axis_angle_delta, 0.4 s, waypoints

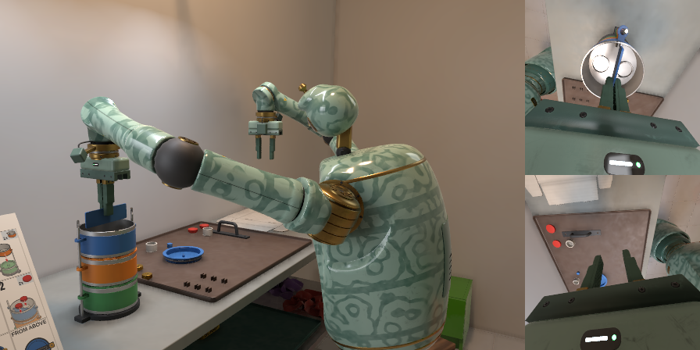R 464 -355 308, -1 0 -100, -100 -1 1, 36. L 611 302 235, -1 0 -100, 98 -17 -1, 2. Base. Camera -65 1117 462, 34 -93 -14, -94 -35 1

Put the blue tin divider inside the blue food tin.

right position: 0.0 0.0 0.0
left position: -0.1 0.1 -1.1; rotation: 0.18 -0.98 0.02 0.4; gripper: 0.0
base: 0.0 0.0 0.0
